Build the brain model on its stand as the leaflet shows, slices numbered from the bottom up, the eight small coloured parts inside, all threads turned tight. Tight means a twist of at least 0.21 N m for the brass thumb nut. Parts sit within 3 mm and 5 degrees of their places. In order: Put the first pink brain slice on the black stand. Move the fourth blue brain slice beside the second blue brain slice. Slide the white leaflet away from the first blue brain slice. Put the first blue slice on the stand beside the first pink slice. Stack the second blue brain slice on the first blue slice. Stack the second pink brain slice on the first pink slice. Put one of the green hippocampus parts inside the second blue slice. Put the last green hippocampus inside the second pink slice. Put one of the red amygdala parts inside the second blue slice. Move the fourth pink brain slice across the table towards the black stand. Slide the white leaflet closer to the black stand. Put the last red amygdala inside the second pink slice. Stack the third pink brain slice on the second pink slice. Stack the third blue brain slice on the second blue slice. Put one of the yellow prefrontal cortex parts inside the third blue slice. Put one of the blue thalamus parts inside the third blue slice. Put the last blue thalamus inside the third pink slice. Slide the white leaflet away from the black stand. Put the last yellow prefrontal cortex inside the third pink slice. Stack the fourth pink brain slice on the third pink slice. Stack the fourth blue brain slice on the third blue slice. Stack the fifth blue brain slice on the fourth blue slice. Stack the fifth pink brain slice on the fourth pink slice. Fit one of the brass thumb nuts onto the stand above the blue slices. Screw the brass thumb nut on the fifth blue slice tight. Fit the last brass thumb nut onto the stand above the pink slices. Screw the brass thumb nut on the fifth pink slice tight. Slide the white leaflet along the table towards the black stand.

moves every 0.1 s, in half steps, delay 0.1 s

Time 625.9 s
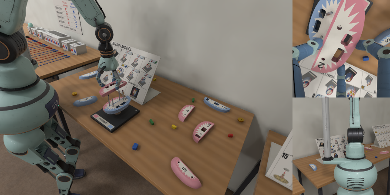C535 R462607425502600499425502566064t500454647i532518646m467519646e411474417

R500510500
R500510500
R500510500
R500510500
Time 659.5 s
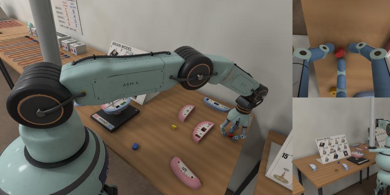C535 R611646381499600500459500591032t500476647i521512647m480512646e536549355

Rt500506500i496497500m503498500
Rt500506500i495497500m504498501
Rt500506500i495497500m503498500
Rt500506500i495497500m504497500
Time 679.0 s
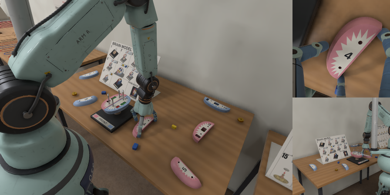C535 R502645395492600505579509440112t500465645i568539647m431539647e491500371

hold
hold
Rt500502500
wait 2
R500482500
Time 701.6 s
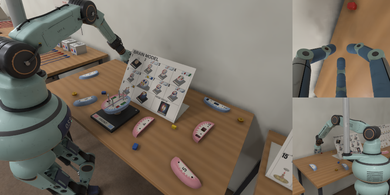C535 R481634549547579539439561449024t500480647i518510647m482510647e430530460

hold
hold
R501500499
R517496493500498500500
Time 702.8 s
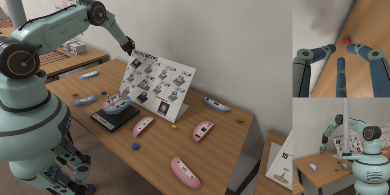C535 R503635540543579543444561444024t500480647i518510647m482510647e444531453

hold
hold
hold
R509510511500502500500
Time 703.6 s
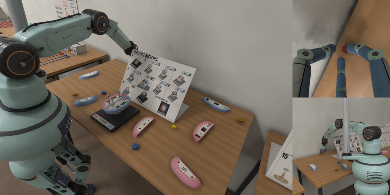C535 R507641544544580542443561445024t500480647i518510647m482510647e444540455

R504526504
R500516500
R500506500
hold
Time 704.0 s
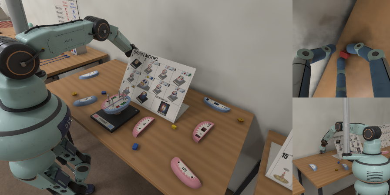C535 R508645545544579542442561445024t500480647i518510647m482510647e445547456

hold
Ri497498501m503498501
hold
Rm504498500
Ri496498500m504498499
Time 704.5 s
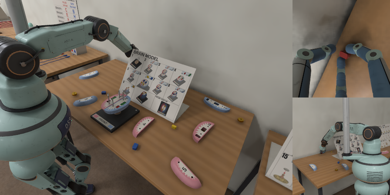C535 R508646545544579542442561445021t500480647i516509648m484509648e445547456

Ri496498499
hold
Ri496498498m503499499
Ri496498498m505499498
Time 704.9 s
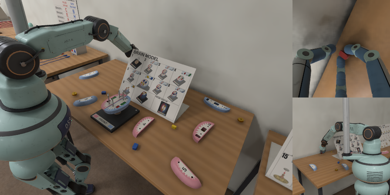C535 R508646545544579542442561445018t500480647i513507648m486507647e445548456

Ri495498498m507499498
Ri495499498
Ri494499498m507500498
Ri493500497m507500497
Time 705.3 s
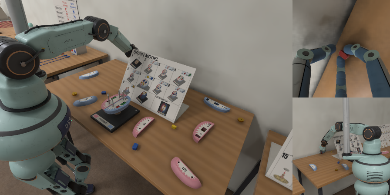C535 R508646545544579542442561445016t500480647i513507647m488507647e445548456

R500496500
R500478500
R499456499500502500500
R486438485499510501500
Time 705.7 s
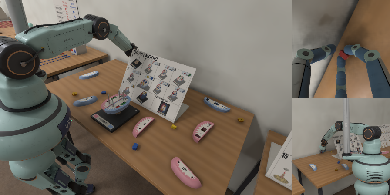C535 R508642545544579542442561446016t500480647i513507647m488507647e445546455

R471436469497520503500
R456454453497534503500
R449480441499544501500
R444498437499550499500
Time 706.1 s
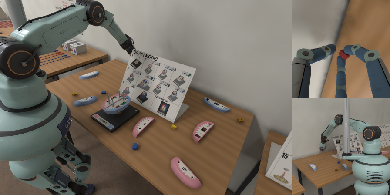C535 R500631535551580531431560460016t500480647i513507647m488507647e439527454

R446514438499548499500
R456536450500538497500
R470556465500524497500
R483560480499512499500
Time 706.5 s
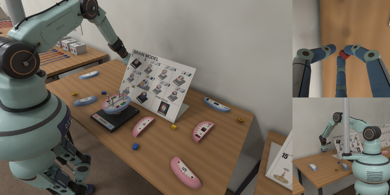C535 R492636525559579517424561479016t500480647i513507647m488507647e434524456

R493550493
R499528499
R500510500
hold
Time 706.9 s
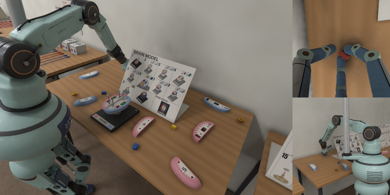C535 R490645523560579514423561481016t500480647i513507647m488507647e433531459

hold
R500500500
R500504500
R500506500
R500506500
R500506500
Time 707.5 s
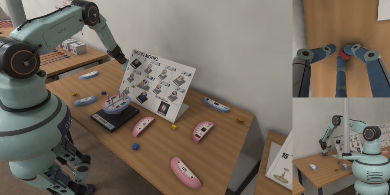C535 R490645523560579514423561481016t500480647i513507647m488507647e433531459

R500506500
R500506500
R500500500
Rm501501500
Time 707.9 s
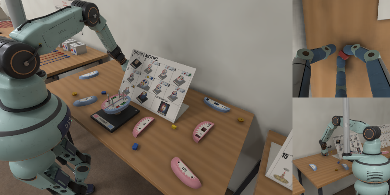C535 R490646523560579514423561481016t500480647i513506646m488506646e433532459

Ri495500498m501502500
Rm502502500
Rm504502499
Rm507502499
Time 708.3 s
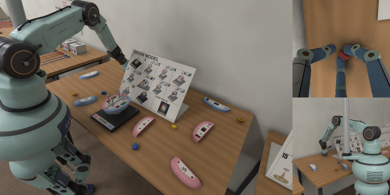C535 R490646523560579514423561481017t500480647i512507646m486507647e433532459

Ri498500499m503501499
R501500499500502500500i499500500m499500500
Rt500498500i502501500m497501500
R500500500500500500500t500495500i503502500m496502500
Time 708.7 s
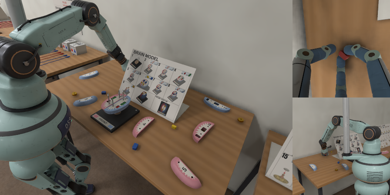C535 R490646523560579514423561482017t500480647i513507646m486507647e433532459

Ri508504500m493505500
Rt500499500m493506500
R500492500m494506500
R500480500t500501500i504503501m495505500
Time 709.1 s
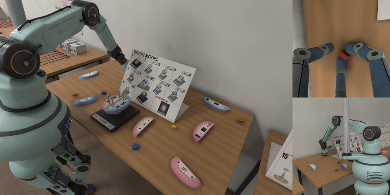C535 R490646523560579514423561482027t500476647i518510646m481509646e433532459

R501466501i501502500m498502500
R501456501i500501500m501499500
R500464500m503498500
hold
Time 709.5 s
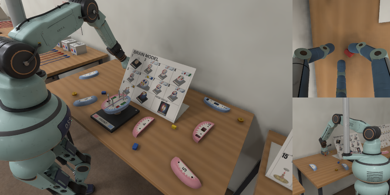C535 R490638523560579514423562482032t500477647i520512647m478513647e433525457

hold
R500500500
hold
R500498500506506503500t500499500m499500500
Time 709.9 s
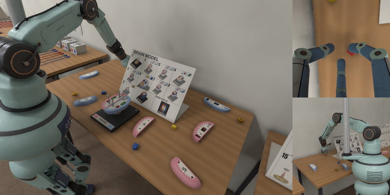C535 R490637523560579514423561482031t500477647i520512647m480512647e433525457

R500498500512518508500
R501498499519532515500
R501498499528548523500
R500498500535562526500
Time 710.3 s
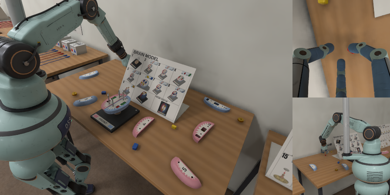C535 R490637523554583512416554509032t500476647i520512647m479512647e434524456

R501496501538570529500
R501496499537574531500
R501496499534578531500
R500498500531580531500
